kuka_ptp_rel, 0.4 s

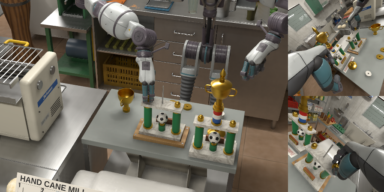R joints 102 50 -98 109 59 -59 55, 713 -147 197, 0 0 -100, 97 24 0, 13, tips 22 42 152, 34 76 154, 9 75 153. L joints 77 72 -57 124 77 -68 21, 578 271 284, -1 0 -100, -86 51 1, 29, tips 24 -24 133, 24 -92 135, 9 -54 93. Torso joints 553. Base. Camera 2157 235 1273, -78 -22 -58, -27 96 0

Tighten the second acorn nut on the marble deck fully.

R: PTP_REL {A1 -0.34, A2 -9.05, A3 0.69, A4 -1.42, A5 -5.39, A6 -29.49, A7 42.73}
R: GRIP(0.0)
R: SET_thumb({thumb_x -1.8, thumb_y -10.0, thumb_z 3.5})
R: SET_index({index_x 0.6, index_y 5.5, index_z 1.4})
R: SET_middle({middle_x 0.4, middle_y 5.7, middle_z 1.3})
L: PTP_REL {A1 0.11, A2 0.03, A3 0.08, A4 0.08, A5 0.03, A6 -0.06, A7 0.04}
L: GRIP(29.8)
